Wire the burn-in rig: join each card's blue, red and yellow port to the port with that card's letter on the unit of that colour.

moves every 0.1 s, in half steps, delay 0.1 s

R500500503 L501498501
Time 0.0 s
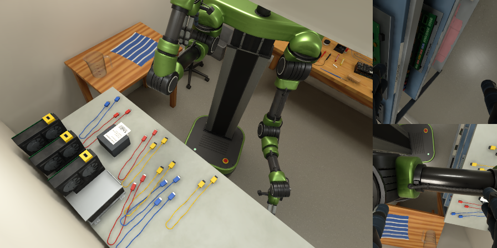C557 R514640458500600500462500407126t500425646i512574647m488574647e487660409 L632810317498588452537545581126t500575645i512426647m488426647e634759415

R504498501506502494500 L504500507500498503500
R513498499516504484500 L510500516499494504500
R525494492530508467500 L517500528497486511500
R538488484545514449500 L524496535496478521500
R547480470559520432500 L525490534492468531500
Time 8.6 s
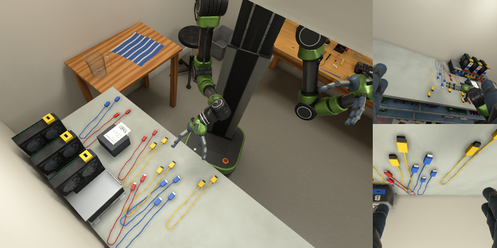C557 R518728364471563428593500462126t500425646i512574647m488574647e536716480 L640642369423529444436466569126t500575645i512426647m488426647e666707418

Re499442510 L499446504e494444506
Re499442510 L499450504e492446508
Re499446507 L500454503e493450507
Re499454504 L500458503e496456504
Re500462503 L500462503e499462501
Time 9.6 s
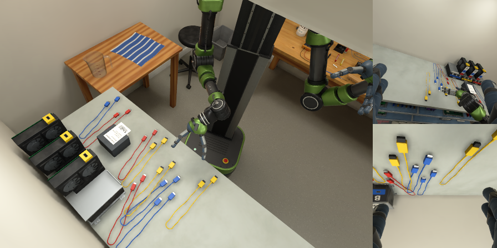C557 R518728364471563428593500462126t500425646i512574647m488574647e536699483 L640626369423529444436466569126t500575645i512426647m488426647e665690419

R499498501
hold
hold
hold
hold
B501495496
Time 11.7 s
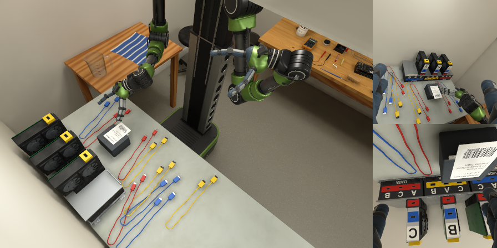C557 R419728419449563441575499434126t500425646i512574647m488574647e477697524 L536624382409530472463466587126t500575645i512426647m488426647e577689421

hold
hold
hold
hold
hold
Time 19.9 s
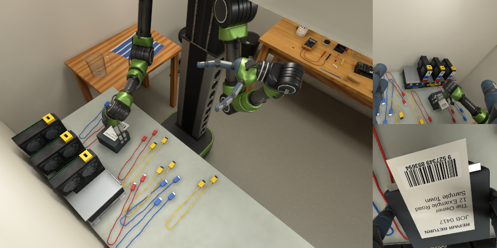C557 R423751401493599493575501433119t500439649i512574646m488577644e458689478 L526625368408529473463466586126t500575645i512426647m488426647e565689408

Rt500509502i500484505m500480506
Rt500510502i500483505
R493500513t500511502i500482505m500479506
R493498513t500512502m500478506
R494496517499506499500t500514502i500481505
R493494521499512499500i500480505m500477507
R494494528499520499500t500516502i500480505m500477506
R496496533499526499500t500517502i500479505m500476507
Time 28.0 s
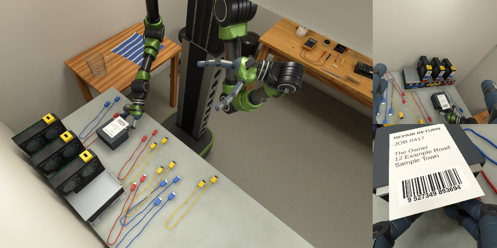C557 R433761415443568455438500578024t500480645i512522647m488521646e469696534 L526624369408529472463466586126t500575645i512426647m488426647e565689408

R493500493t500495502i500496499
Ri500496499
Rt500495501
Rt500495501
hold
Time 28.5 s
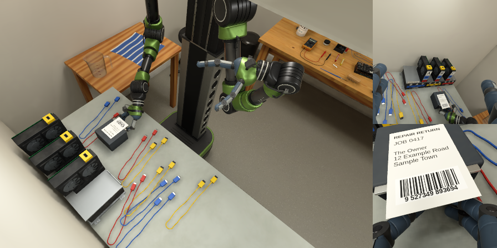C557 R432761414443568454438500578025t500478646i512520647m488521646e469696534 L526625368408529472463466586126t500575645i512426647m488426647e565689408

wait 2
Rt500498500i500499500
hold
Rt500500499i500501500
R506498508t500502499
R513496518t500503499
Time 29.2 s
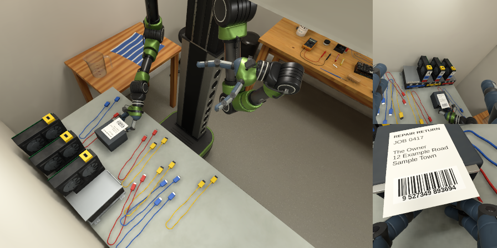C557 R432761413443568455438500578027t500475646i512519646m488521646e469696533 L526625368408529472463466586126t500575645i512426647m488426647e565689408

R525492531503500497500i500501500
R537486545506500492500i500501500
R541474555514500483500t500501500
R541462564524498473500
R524454575535498465500
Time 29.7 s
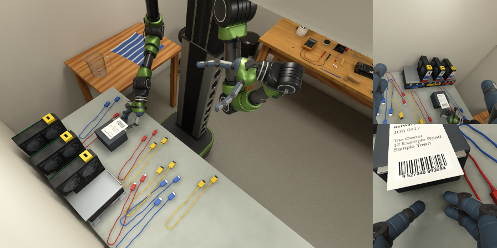C557 R438758421447574459438499578025t500478645i512520646m488521646e470694541 L526625368408529472463466586126t500575645i512426647m488426647e565689408

R500452591545496460500
R463458596551496458500
R429466593552494453500
R402482569552488448500
R388498538550480442500
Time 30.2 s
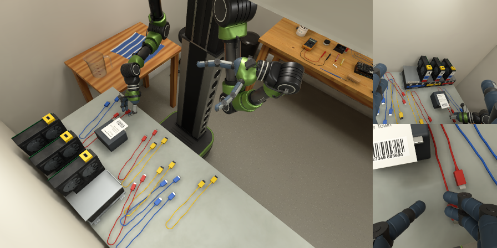C557 R433752438472595484434493575025t500478645i512520646m488521646e476695537 L526625368408529472463466586126t500575645i512426647m488426647e565689408

R394508507542474443500
R411514487535472451500
R438510483524476465500
hold
R486500497507492490500
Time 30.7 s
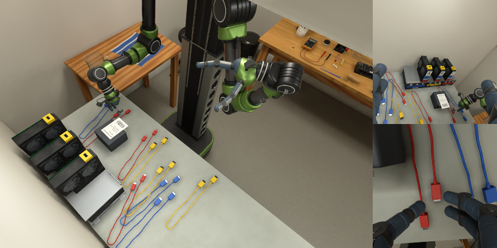C557 R419754438501600503423499564025t500478645i512520646m488520646e463697514 L525625368409530472463466586126t500575645i512426647m488426647e565689408

hold
hold
hold
R499502501
R497514500500504500500
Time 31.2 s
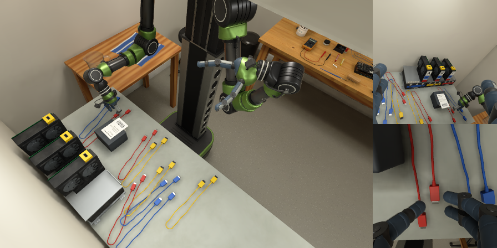C557 R418754437504600505421500562025t500478645i512520646m488520646e460697510 L526625368408529472463466586126t500575645i512426647m488426647e565689408

R497530500499506499500
R499542501499508499500
R500546503
R500542503499504501500
R499534501
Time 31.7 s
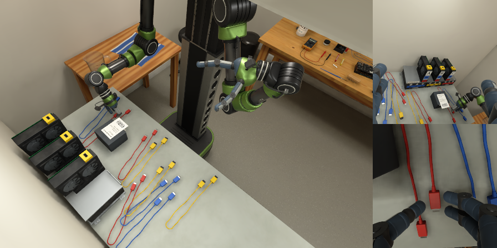C557 R417761437504600505424500565025t500478645i512520646m488520646e459697510 L526625368408529472463466586126t500575645i512426647m488426647e565689408

R500522503
hold
R500504503
hold
Ri500501501
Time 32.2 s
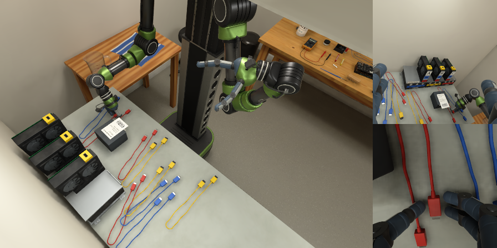C557 R417763437503600504424500565025t500478645i512520646m488520646e459697510 L526625368408529472463466586126t500575645i512426647m488426647e565689408

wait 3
Rt500504500i500497501m500496500
Ri500496500m500495500
Rt500505500
Rt500505500i500495500m500495500
Rm500495500
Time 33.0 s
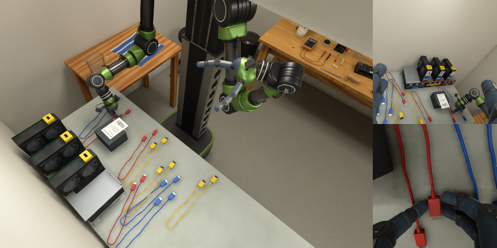C557 R417763437503600504424500565017t500483645i512517646m488516646e459697510 L525625368408529472463466586126t500575645i512426647m488426647e565689408

Rt500502500i500496500
Rt500506498i500496499m500495498
Rt500519491i500486495m500486494
Rt500530482i500477489m500477488
Rt500531481i500475488m500475487
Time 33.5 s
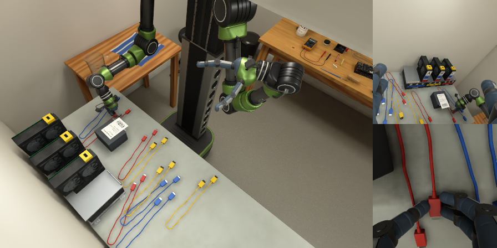C557 R417764437503600504424500565011t500486645i512515646m488514647e459697510 L526625368408529472463466586126t500575645i512426647m488426647e565689408

R503502503i500474487m500473486
R503494503t500530482i500473487
R503486503
R503474503m500472485
R500462503
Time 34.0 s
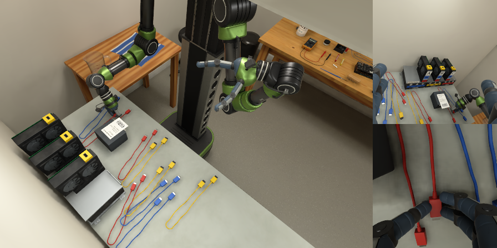C557 R417763437504600504424500565010t500487643i512515646m488514646e460697510 L525625368408529472463466586126t500575645i512426647m488426647e565689408

R500458503
R500458503
R500470503
R500482503
hold
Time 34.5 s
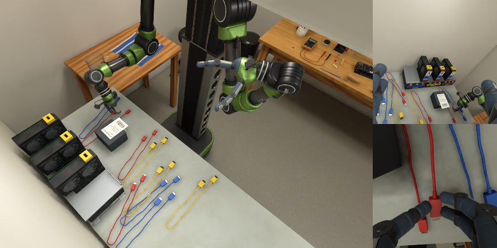C557 R417756437504600504424500565010t500487643i512515646m488514646e460697510 L526625368408529472463466586126t500575645i512426647m488426647e565689408

hold
hold
R500492503496492507500
R503482503490482518500
R504466504480466534500
R506452506473450549500
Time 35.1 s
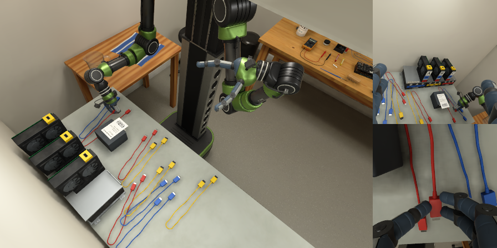C557 R417755437501600503422499563010t500487643i512515646m488514646e461697511 L525625368408529472463466586126t500575645i512426647m488426647e565689408

R504438507469436562500
R500430508469428571500t500529483i500473486
R490428510473422575500
R476430510477420576500
R456438510486420576500
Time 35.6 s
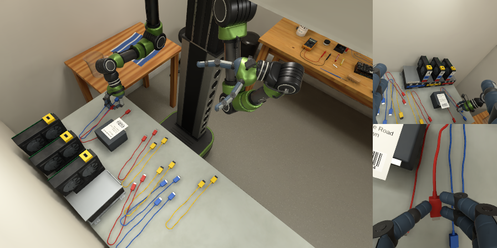C557 R417744437467592478408475531010t500487644i512515646m488514646e471697524 L526625368408529472463466586126t500575645i512426647m488426647e565689408

R438448511496418578500
R422462513506418576500
R408476513516416575500
R402492510524416572500
R398504506534414568500
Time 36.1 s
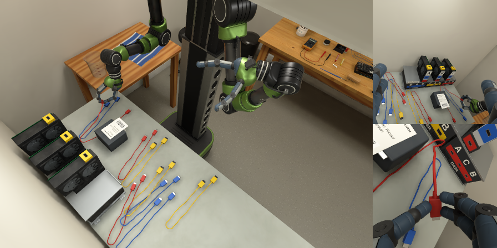C557 R405734438446568451427433487010t500487644i512515646m488514646e476696530 L525625368408529472463466586126t500575645i512426647m488426647e565689408

R398514500540414562500
R401520494547412555500
R407528486554412548500
R414532479558410541500
R421538475561410535500
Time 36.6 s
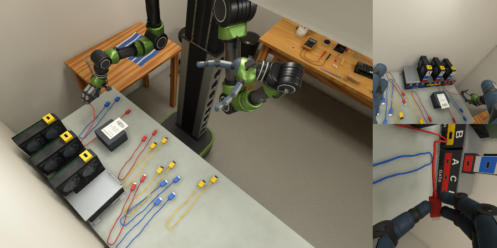C557 R384737437455562436485424436010t500487644i512515646m488514646e468697519 L525625368408529472463466586126t500575645i512426647m488426647e565689408

R426540469565410528500
R432542466568412523500
R436540465571412517500
R441540463572412510500
R443538463574414503500t500528484i500472485m500471484
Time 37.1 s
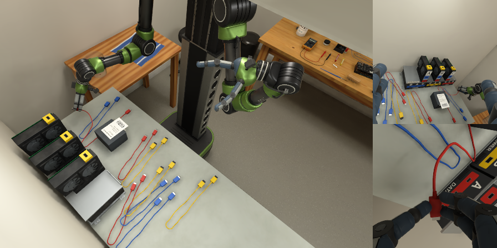C557 R372744431476580445535454418010t500487644i512515646m488514646e455696507 L525625368409529472463466586126t500575645i512426647m488426647e565689408

R448536462572422496500
R451532462566432493500
R455526460550450493500
R459522462534466494500
R467516470
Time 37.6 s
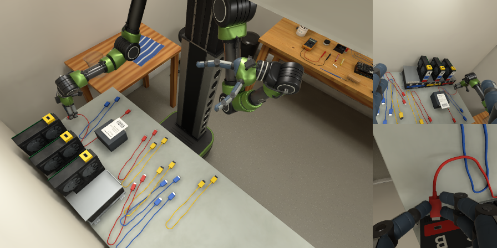C557 R362752424497598478574488433010t500487644i512515646m488514646e437688487 L525625368409529472463466586126t500575645i512426647m488426647e565689408

R477510477
hold
hold
hold
R499498501
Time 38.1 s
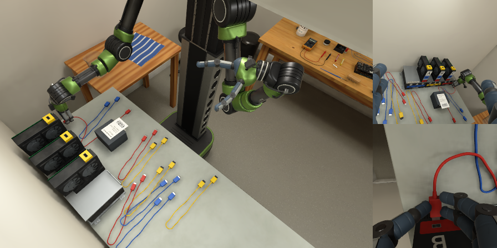C557 R358755420500599486578491438010t500487644i512515646m488514646e430682479 L525625368408529472463466586126t500575645i512426647m488426647e565689408

hold
hold
R494498497500498500500
R492496492499496499500
R487496487
R487498487499496499500
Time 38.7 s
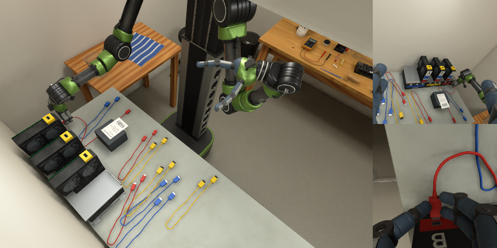C557 R357754419500599486579491439010t500487644i512515646m488514646e429680478 L525625368408529472463466586126t500575645i512426647m488426647e565689408

R489504489
R492506492
R492506492
R489500489499500501500
R480498480497500503500
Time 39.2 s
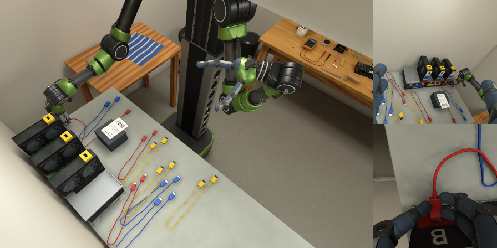C557 R355755417501599486580491440010t500487644i512515646m488514646e426678475 L526625368408529472463466586126t500575645i512426647m488426647e565689408

R475498472496500504500
R475498472t500528485
R477496477t500530481i500474487m500473486
R489496489497500503500
R501498504500500500500
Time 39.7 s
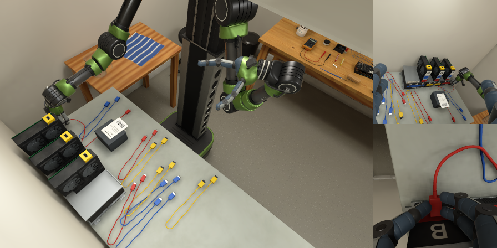C557 R354755415500599485580491440010t500487643i512515646m488514646e424675473 L526624369408529472463466587126t500575645i512426647m488426647e565689408

R504498507
hold
hold
hold
hold
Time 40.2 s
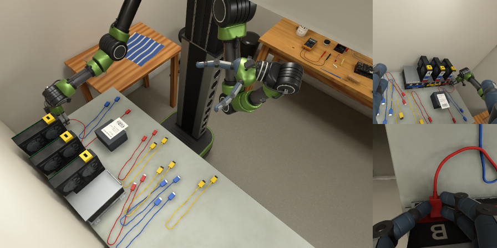C557 R354755416500599486580491440010t500487643i512515646m488514646e426677474 L525625368409530472463466586126t500575645i512426647m488426647e565689408

hold
Rt500523487i500480491m500479490
Rt500508497i500493498m500493498
Rt500499500i500501500m500501500
Rt500498500i500502500m500502500
Rt500497500i500503500m500503500
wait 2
Rt500499500m500503500
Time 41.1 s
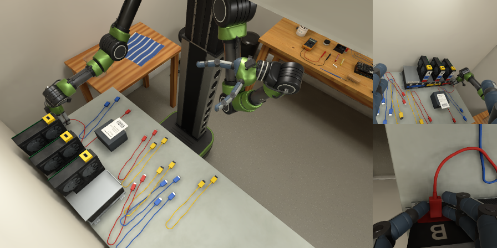C557 R354755416500599485580491441018t500483644i512519646m488518647e426677475 L525625368408529472463466586126t500575645i512426647m488426647e565689408

Rt500498501i500501500
R503490506t500497501
R507480510499502499500t500497501i500501500
R520464520497504500500t500497501
R534450531490508501500
R555444535475518506500
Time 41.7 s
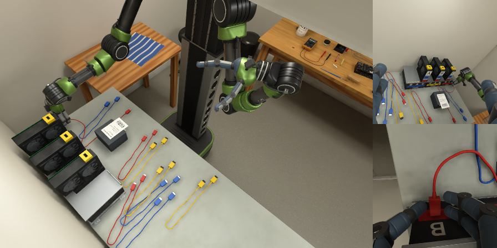C557 R355752417500599485579491440023t500479645i512520646m488520647e427679476 L525625368408529472463466586126t500575645i512426647m488426647e565689408

R574446537456532507500
R590454531439548507500
R602460523426562503500
R613466514421570497500
R619468509418576489500
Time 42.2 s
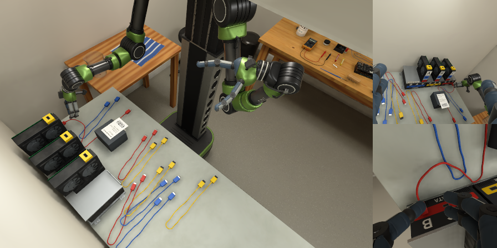C557 R370743422488589456563472427024t500479645i512520646m488520647e444692494 L526625368408529472463466586126t500575645i512426647m488426647e565689408

R624470503421578477500
R629470499424580469500
R634474490429580458500
R637478485435580449500
R640482476441578441500
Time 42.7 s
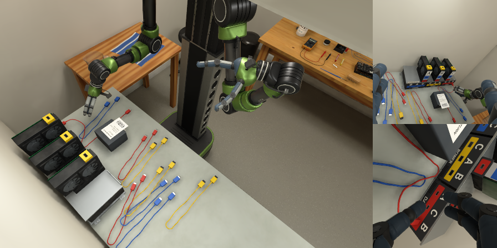C557 R393737420469563428516429431024t500479645i512520646m488520647e464697515 L526625368408529472463466586126t500575645i512426647m488426647e565689408

R641488469448578434500
R643492462456576428500
R643496456465576422500
R641502452475574418500
R639508452484574414500
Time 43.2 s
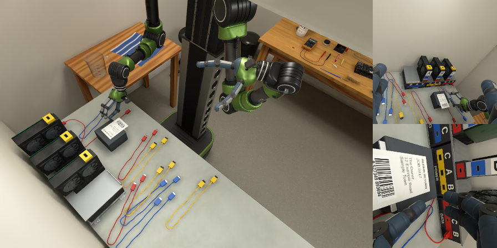C557 R420735413457556429453419464024t500479645i512520646m488520647e470697525 L525625368408529472463466586126t500575645i512426647m488426647e565689408

R633518452497574412500
R626528453509574412500
R616540458520572415500
R603550462531572418500
R589560468541572422500
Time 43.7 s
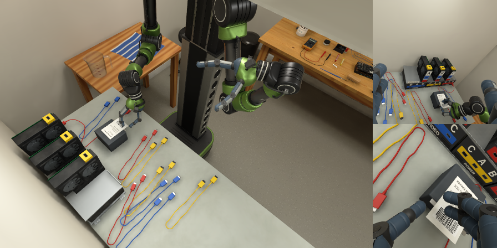C557 R446741404466582454407463503024t500479645i512520646m488520647e465697515 L525625368409529472463466586126t500575645i512426647m488426647e565689408

R575566473551572426500
R564568479557568432500
R552564482558562439500
R538552487550550453500
R527536493537536466500
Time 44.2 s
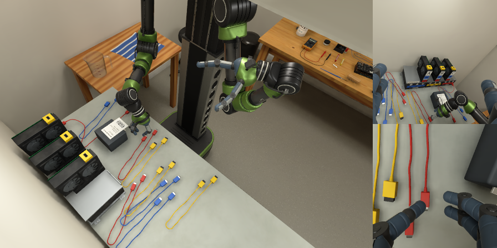C557 R458753400492599492407495535024t500479645i512520646m488520647e462695498 L526625368409529472463466586126t500575645i512426647m488426647e565689408

R516520499523522480500
hold
hold
hold
hold
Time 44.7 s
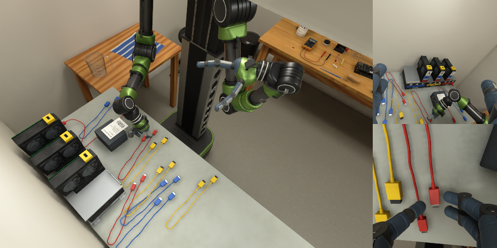C557 R461757400503600506412500547024t500479645i512520646m488520647e460693490 L526625368408529472463466586126t500575645i512426647m488426647e565689408

hold
R500516500499498501500
R500534500
R500544500497498500500
R500542503497498500500
R500528503
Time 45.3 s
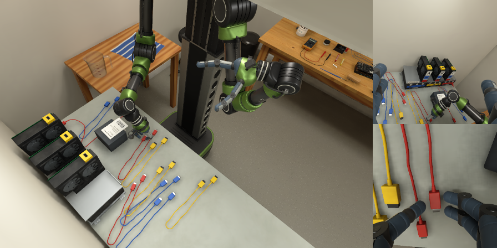C557 R461760400503600506411500546024t500479645i512520646m488520647e460693489 L526625368408529472463466586126t500575645i512426647m488426647e565689408

hold
hold
Rt500504500i500497501m500496500
Rm500495500
Rt500504500i500496501m500495500
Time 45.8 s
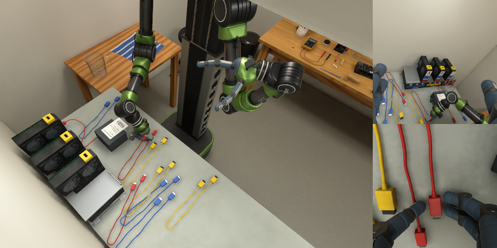C557 R461764400503600504411500546023t500479645i512520646m488520647e460693489 L526625368408529472463466586126t500575645i512426647m488426647e565689408

Rt500504500i500496500m500495500
Rt500504500i500495500m500495500
Rt500499500m500499500
Rt500499500i500496500
Rt500512495i500491497m500489496
